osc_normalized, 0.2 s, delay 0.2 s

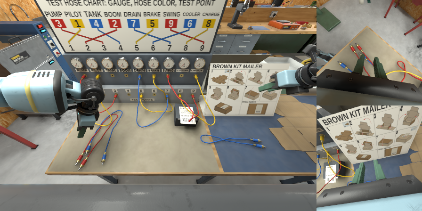R 504 -439 262, 57 0 -82, 0 -100 0, 27. L 387 329 125, -27 49 -83, 87 50 1, 27. Base. Head 0 47. Camera 142 0 550, 68 0 -73, 0 -100 0

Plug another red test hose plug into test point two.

[0.000, 0.000, 0.000, 0.000, 0.000, 0.000, 0.52, -0.166, 0.003, -0.120, 0.001, -0.002, 0.421, 0.52, 0.000, 0.000, 0.000, 0.000, 0.000]
